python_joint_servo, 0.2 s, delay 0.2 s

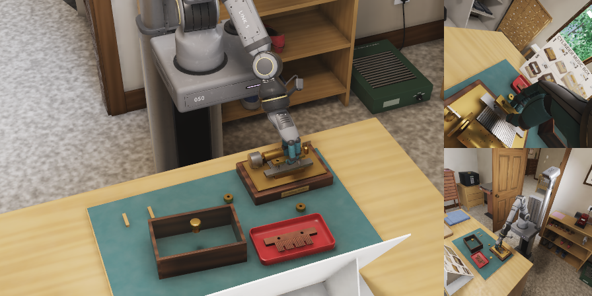R joints 7 21 17 117 -59 12 62, 521 66 102, 0 0 -100, 100 0 0, 12, tips 13 25 105, 20 49 106, 6 50 106. Torso joints 558. Base. Camera 1693 -472 1221, -73 23 -65, 33 94 -3
arm.servo_j([0.119, 0.363, 0.292, 2.038, -1.023, 0.204, 1.082])
arm.gripper.move(0.012)
arm.move_thumb(0.013, 0.025, 0.105)
arm.move_index(0.020, 0.049, 0.106)
arm.move_middle(0.006, 0.050, 0.106)
torso.move(0.558)
base.move(0.000, 0.000, 0.000)

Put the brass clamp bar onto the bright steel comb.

arm.servo_j([0.088, 0.377, 0.272, 2.025, -1.045, 0.226, 1.111])
arm.gripper.move(0.000)
arm.move_thumb(0.014, 0.037, 0.102)
arm.move_index(0.020, 0.044, 0.104)
arm.move_middle(0.005, 0.044, 0.103)
